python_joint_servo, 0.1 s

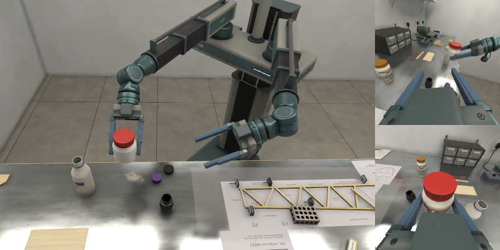R joints -11 158 160 39 -44 -50, 902 105 175, 61 57 -55, 69 -72 3, 67. L joints 25 101 105 68 -64 -64, 779 297 224, 76 -56 -34, -50 -83 25, 72. Torso joints 812. Camera 1209 564 772, -59 -45 -67, -65 75 6
right.servo_j([-0.195, 0.158, 0.160, 0.676, -0.775, -0.879])
right.gripper.move(0.067)
left.servo_j([0.443, 0.101, 0.105, 1.179, -1.110, -1.122])
left.gripper.move(0.072)
torso.move(0.812)

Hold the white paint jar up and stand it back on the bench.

right.servo_j([-0.235, 0.160, 0.162, 0.550, -0.868, -0.883])
right.gripper.move(0.057)
left.servo_j([0.453, 0.115, 0.119, 1.091, -1.238, -1.387])
